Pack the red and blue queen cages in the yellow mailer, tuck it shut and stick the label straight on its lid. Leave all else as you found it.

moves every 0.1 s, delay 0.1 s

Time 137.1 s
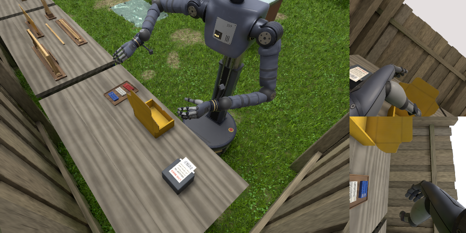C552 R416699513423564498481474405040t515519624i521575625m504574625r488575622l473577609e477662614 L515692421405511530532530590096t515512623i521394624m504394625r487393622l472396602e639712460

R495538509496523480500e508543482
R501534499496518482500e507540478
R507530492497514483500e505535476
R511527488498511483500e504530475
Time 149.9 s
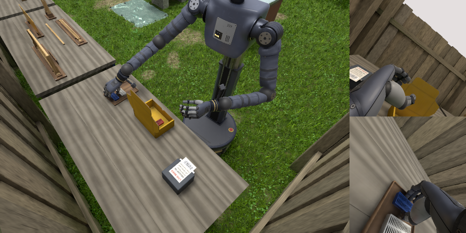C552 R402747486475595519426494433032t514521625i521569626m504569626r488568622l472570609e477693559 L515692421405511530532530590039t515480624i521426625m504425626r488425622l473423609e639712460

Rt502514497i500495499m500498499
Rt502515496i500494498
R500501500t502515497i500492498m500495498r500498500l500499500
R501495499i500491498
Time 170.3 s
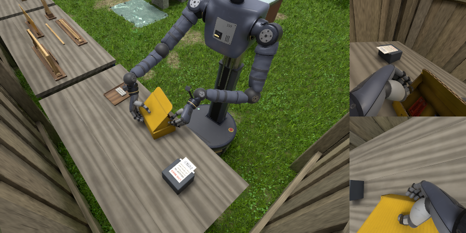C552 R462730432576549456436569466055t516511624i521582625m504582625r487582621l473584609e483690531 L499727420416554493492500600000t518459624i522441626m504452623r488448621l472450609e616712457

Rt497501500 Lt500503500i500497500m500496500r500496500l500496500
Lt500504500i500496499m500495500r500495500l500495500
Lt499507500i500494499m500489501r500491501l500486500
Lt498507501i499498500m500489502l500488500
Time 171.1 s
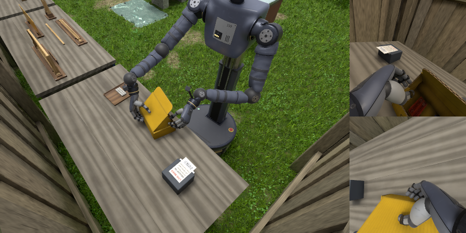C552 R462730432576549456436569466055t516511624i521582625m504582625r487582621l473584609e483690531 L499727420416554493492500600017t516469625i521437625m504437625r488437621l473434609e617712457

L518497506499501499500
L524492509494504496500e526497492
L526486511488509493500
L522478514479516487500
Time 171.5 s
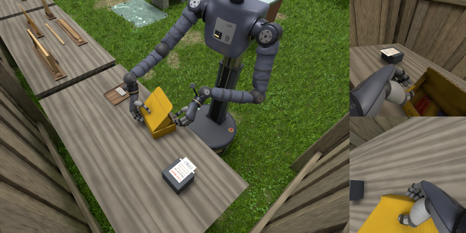C552 R462730432576549456436569466055t515512625i521582625m504582625r487582621l473584609e483690531 L509723423419558493499510600018t515470624i521437625m504437625r488436621l473434609e627711454

L516472519472522482500
Rt497502500 L504468525469525480500e507475462
R500501500 L493467530469525481500e490476464
L484466534472522482500e474481471
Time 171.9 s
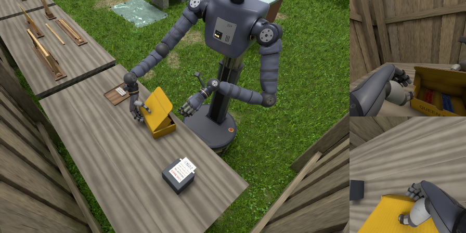C552 R462730431576549456436569466055t515512625i521582625m504582625r487582621l473584609e483690531 L512710434435575488539546580018t515470624i521437625m504437625r488436621l473434609e630702439

L480469535475520484500e464484478
Rt497502499 L483476528482515488500e469487485
L490486517489509493500e480491491
L496493508495504497500
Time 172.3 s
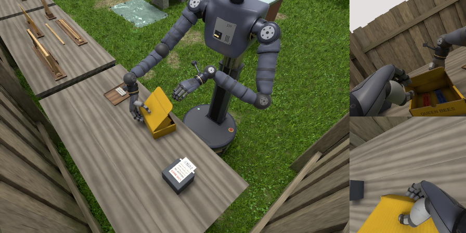C552 R462730432576549456436569466054t515512624i521582625m504582625r487582621l473584609e483690531 L506700445447582479564555553018t515470624i521437625m504437625r488436621l473434609e617696433

hold
hold
hold
Rt498500500 L492497504498502499500t500496500i500505500m500504500r500504500l500505500
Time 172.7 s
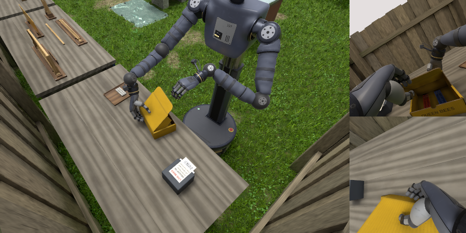C552 R462730432576549456436569466054t514512624i521582625m504582625r487582621l473584609e483690531 L506700446447582478565556552018t515470624i521437625m504437625r488436621l473434609e617696432

L485494508496504497500t500495500m500505500r500505500
L478492512495505496500t500495500i500506500m500505500r500505500l500506500
L475491513494505496500t500495500i500506500m500505500r500505500l500506500
L477494510495504496500t500495500i500506500m500505500r500505500l500505500
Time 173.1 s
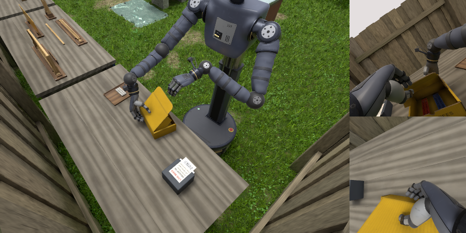C552 R462730431576549456436569466055t514512624i521582625m504582625r487582621l473584609e483690531 L497697450450583476571555543007t515464624i521443626m504443625r488442622l472441609e606694433

Rt499501500 L483499506496503497500t500495500i500506500m500505500r500505500l500506500
L489505502t500495500m500505500r500505500e491496500
Rt499500501 L494509499t500498500m500501500
L499512499500501501500t500494498i500505498m500502499
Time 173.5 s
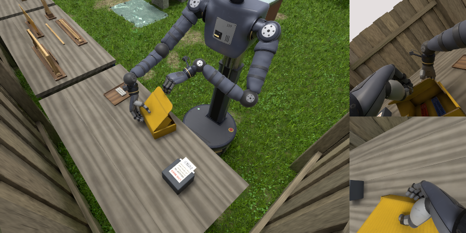C552 R462730432576549456436569466055t514512624i521582625m504582625r487582621l473584609e483690531 L491698451451583474574555539000t515460625i521448626m504449625r487448622l472447609e600693433

L503515501499500502500t501490496i499507497m500503499r500501500
Rt500499500 L505520503498500503500t501491497i499505498m500501501
R500500500499500501500t500499500 L506523502498500505500
R501501500499500502500 L506527501497500508500t501491497i500506498
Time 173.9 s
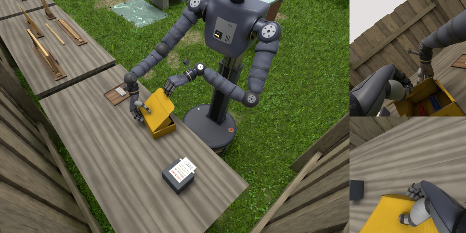C552 R462730432575549456435568465055t514512625i521582625m504582625r488584621l473586609e483690531 L493704453447580472571560538000t515459624i521449626m504454622r487449622l473447609e606697436

R502501500499500502500t501500499 L505531501495500510500t501490497e521516513
R503502500499500501500l499497501 L502534499493499512500t501488496i500507498m500497502e518516516
R504503501499500501500r499494500l498495501 L497536497493499513500m500497502e514516518
R505503501500501501500l498493502 L491534494494500512500e507514518
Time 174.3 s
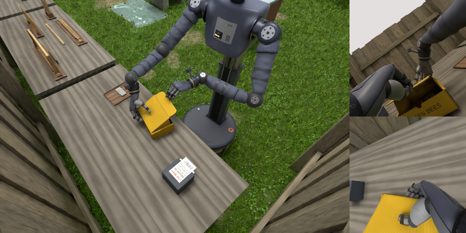C552 R461730432572552454432563463056t515512624i521582625m504585625r488589621l474590608e484691533 L495716454434567465559574532000t515459624i521451625m505454622r487449622l473447609e614704442

R507503501500501501500m500496500r499489500l497491502 L487529492494500510500t500492498i499504499m500496503r500504500l500504500e498510515
R506502501r499491500l498492502 L486521492495500509500t500494498i499502499r500500499l500502500
R504502501500500500500m500499500r500493500l498494501 L488514493497501507500m500499501r500499500l500499500
Rr500494500 L496506497
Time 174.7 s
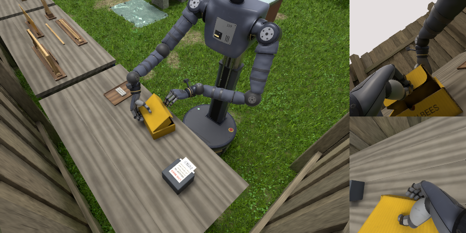C552 R462730432571553454430561463055t516511624i521582625m504581625r487582622l472583610e484693535 L490725451426555461549583526000t514459624i521452625m505451624r487450621l473449609e612707447

Rt498502501m500501500 L505497502501500498500t502491497i500502499
R502500500 L512487506503499493500t502490497m500501500
Rr500498500l499499500 L515479506505499491500t502491497
Rr500499500l499500500 L510474504507500489500t502488496i499505498r500504500l500503500
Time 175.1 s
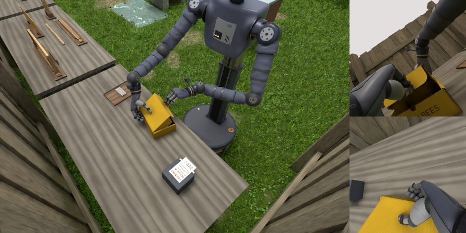C552 R463730432571553454431561463055t515511625i521582625m504582625r487579622l471581610e484693535 L494720453431563463555578530000t514459624i521452625m505452624r487449622l472447610e615706446

L504473502507500487500t502491497i500504499l500504500
Rr500501500l501501500 L501481501505500490500
Rt498501499r500503500l501503500 L500489500502500495500e494493491
L501495500501501498500t501494498i499501499m500499500r500497500l500497500
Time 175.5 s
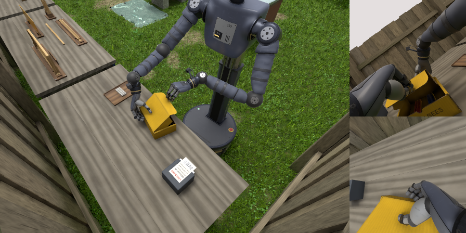C552 R463730432572552454431562463055t516511625i521582625m504582625r487580622l472583610e484693535 L495713454440574468565567535000t514458624i522451625m504452624r487453622l472451610e613703441

Rt497502499r500503500 Li499502499
Rl501500499 L501500500500500500500t501493498r500497500
Lt501495499i499503499
L499500500t501496499
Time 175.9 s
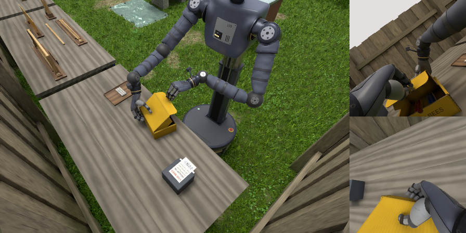C552 R463730432572552454431562463055t516512624i521582625m504582625r487582622l473584609e484693535 L496712454441574469566567535000t514457624i521449626m504450624r487450622l472447610e613702441

L500501500t501497499i499502499m500499500r500498500l500499500
R501501500500500501500t497502500 L501504500499500502500t501506500i500493501m499491501r500491501l498491501
R503501501 L502509500498499503500t501518500i501483501m499481502r500486501l498483501
R504501501499500502500t497502500 L502513500498499504500t501523501i501480501m500479501r500483500l501483500
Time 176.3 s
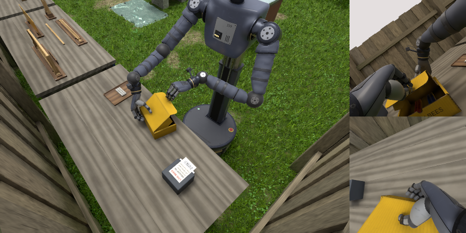C552 R463731432571553454430562463054t515512624i521582625m504582625r487582622l473584609e485694535 L496714454439572467564569534006t515463624i521442627m504441625r487441622l471439611e614703442

R503500501 L501517500497500506500t500521500i500483499r501489499l501488499
R502500501499500502500 L499521498496500508500t500513499m500492499r500490499l501492499
R502500500499500502500t498500500 L496523498496500509500t500504500i499497499r500493500l500494499e503508511
R502501500499500502500 L493521497496500508500t500499500
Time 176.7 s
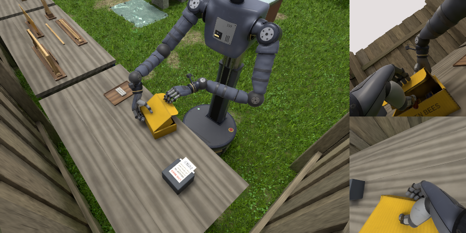C552 R464731432570554453429559462053t513513624i521582625m504582625r487583622l473584609e485695537 L495722453432563464556577530042t515483624i521426626m504427625r488427622l472425610e617707447

R501501500498500503500t500499500 L490519495497500505500
R502502501497500505500t502499500r500498500l499499501 L489518493498500503500m500498501
R504502502497500507500r500496500 L490519493i500498500
R506503502496500508500l498496501 L495519495500499500500
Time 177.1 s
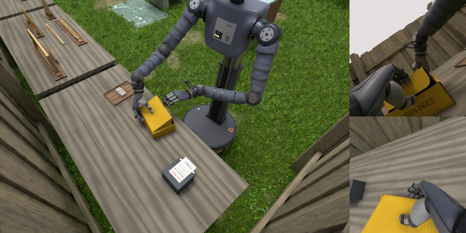C552 R464730433565558450424550459055t514512624i521582625m504583625r488588622l474589608e486697540 L492729452427557462551582527038t515481624i521429625m504427624r488425622l472423609e615708450

R508504503495500510500m500498500r499492500l498494501 L499519498i501496501
R509505503494500511500r499491500l498493502 L502518499i501494501m501497502
R509505503494500511500r499490500 L505515501500500499500m501496502
R507505502494500510500m500496499r500489499l498493502 L510508504500500500500i500494501m500496502
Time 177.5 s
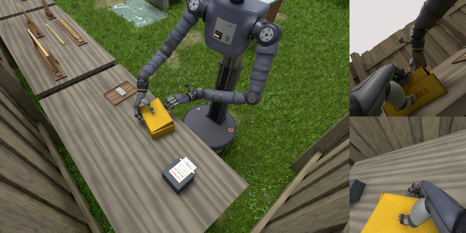C552 R465732433554564445417531455055t515512624i521582625m504584626r487586622l473586609e489702547 L494736453427557461550582526039t515481624i521427625m504426625r488425622l472423609e616710452

R506505501494501510500r500490499 L516500504i500495501
R503505501494501511500t499501500m500499500e507507511 L521490498500499500500i500497501
R502505500494501512500t497502500m500501500l501502499e507506510 L524482487500498500500i500501500m500501499e524492486
R502506500494500511500r500498500l501503499 L525476473500498501500i500503499m500502499e526486479
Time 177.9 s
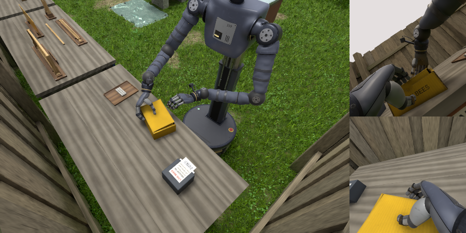C552 R466733434543566438413513453057t518509624i521582625m504581625r487578621l471581610e492705552 L503732452427556460549583527043t515481624i521422626m504424626r488425622l472423609e624708449

R503506500495500510500t496504500m500501500l501503499 L525477461500497501500e528483476
R502506500496501509500t495504500r500501500 L524483453500496500500i500502500e526482478
R501503501497501506500t495504500r500502500 L523491449500496500500e524482480
R500499501t495505500r500503500 L521497446500496500500e521482483
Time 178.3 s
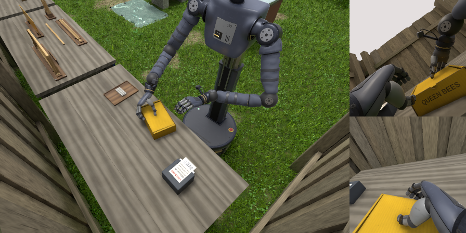C552 R467733434535566434412500453056t518511624i521582625m504582625r487578621l472584609e495707554 L514724432429556457547583529041t515481624i521426625m504425625r488425622l472423609e635701439

R497492501501500500500t494504500r500503500 L520502444500495500500e517483485
R494481504503500499500r500503500 L520504445499495501500e514484487
R494474507507499499500t499500500 L519504445499495501500e511486489
R494476510516497501500t502498500 L518504446500495500500e507487490
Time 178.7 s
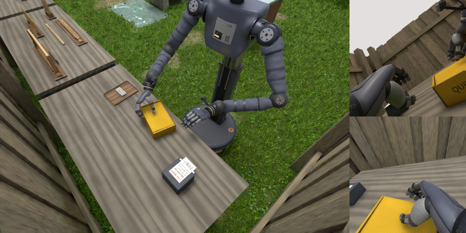C552 R465727436536570438412503453052t512515624i521582625m504582625r487582621l472584609e491705555 L522726407432555451544584532041t515481624i521426625m504425625r488425622l472423609e642693433

R494480511523495503500t503497500 L516506445500495500500e503489491
R493485513529494505500 L513509442500495500500e496492491
R493488514533494506500 L510511442500495500500
R493490515535493506500 L508510447499496500500
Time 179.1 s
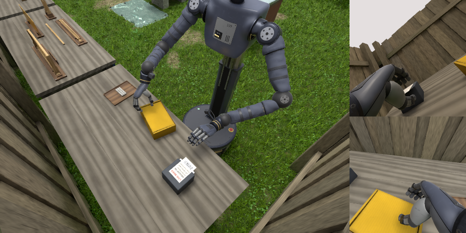C552 R462721443534591474415518451055t515512624i521582625m504582625r487582621l472584609e480694545 L529729382436555447542584535041t515481624i521426625m504425625r488425622l472423609e641690429

R495491513530494505500 L506508459499497500500
R497494508517496504500 L503504479500498500500
R499498504507498502500 L501501495
hold
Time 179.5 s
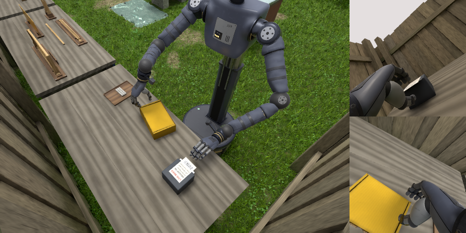C552 R461718448529596504417527452055t515512624i521582625m504582625r487582621l472584609e477686536 L530732371437555445541584536040t515481624i521426625m504425625r488425622l472423609e638689428

hold
hold
hold
hold
